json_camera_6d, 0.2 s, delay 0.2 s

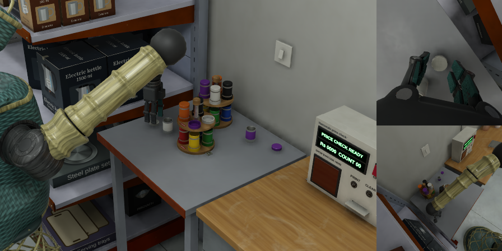R -144 -42 2367, -1 85 52, 39 -48 79, 54. Base. Camera 1223, 1 -86 -51
{"arm": {"position": [-0.144, -0.042, 2.367], "rotation": [-0.920, -0.208, 0.331, 0.391, -0.475, 0.788], "gripper": 0.054}, "base": [0.000, 0.000, 0.000]}

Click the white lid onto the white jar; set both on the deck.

{"arm": {"position": [-0.144, -0.038, 2.370], "rotation": [-0.917, -0.213, 0.339, 0.400, -0.471, 0.786], "gripper": 0.054}, "base": [0.000, 0.000, 0.000]}
